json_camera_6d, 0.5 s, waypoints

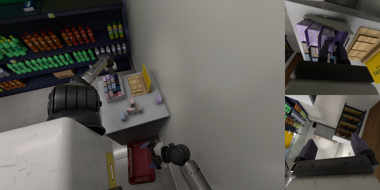R 29 310 576, -74 34 58, 41 91 -1, 94. L -262 -192 985, 0 49 87, 96 -25 14, 22. Base. Head 74 60. Camera 895, 0 -50 -87
{"right": {"position": [0.029, 0.310, 0.576], "rotation": [0.535, -0.230, 0.813, 0.413, 0.911, -0.014], "gripper": 0.094}, "left": {"position": [-0.262, -0.192, 0.985], "rotation": [-0.286, -0.834, 0.472, 0.958, -0.249, 0.142], "gripper": 0.022}, "base": [0.000, 0.000, 0.000], "head": [1.299, 1.052]}

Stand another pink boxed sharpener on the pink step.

{"right": {"position": [0.029, 0.310, 0.576], "rotation": [0.535, -0.230, 0.813, 0.413, 0.911, -0.014], "gripper": 0.094}, "left": {"position": [-0.253, -0.201, 0.929], "rotation": [-0.183, -0.857, 0.482, 0.983, -0.158, 0.092], "gripper": 0.022}, "base": [0.000, 0.000, 0.000], "head": [1.299, 1.052]}
